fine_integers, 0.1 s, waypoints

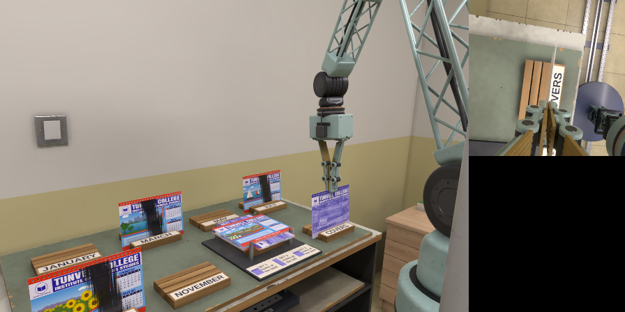R 505 -226 180, -10 0 -99, -99 0 10, 0. Camera -147 731 498, 76 -62 -20, -63 -78 2
50530,-22566,17961,21716,-21693,-1108,0

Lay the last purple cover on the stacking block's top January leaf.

51063,-22208,21461,21633,-21685,-1144,1
